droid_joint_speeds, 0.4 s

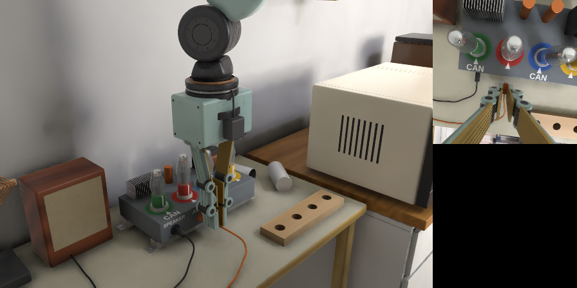R joints -30 56 85 1 40 29, 802 450 53, -1 0 -100, 0 -100 0, 8. Torso joints 145. Base. Camera 319 905 469, 67 -64 -38, -69 -72 -1

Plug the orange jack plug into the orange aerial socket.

[0.02, 0.03, -0.08, 0.00, 0.05, 0.00, 1.00, 0.000, 0.000, 0.000, 0.002]
